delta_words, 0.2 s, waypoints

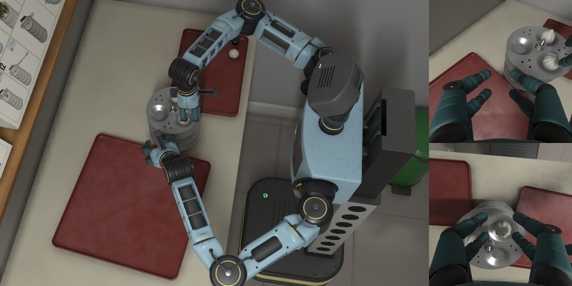R -34 1431 808, 9 100 0, -7 0 -100, 38, tips 19 -27 131, 19 27 131, -19 27 131, -19 -27 131. L -138 1439 690, -33 67 67, 89 0 45, 28, tips 19 22 131, 19 -22 131, -19 -23 131, -19 23 131. Base. Camera 2390, 2 90 44, 100 -3 0

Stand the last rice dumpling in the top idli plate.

R right 23 up 8 away 52 ccw 30 open 2t500499500i500501500m500501500r500500500 L right 0 tipaway 0 close 1t500500500i500500500m500500500r500500500 B500500500
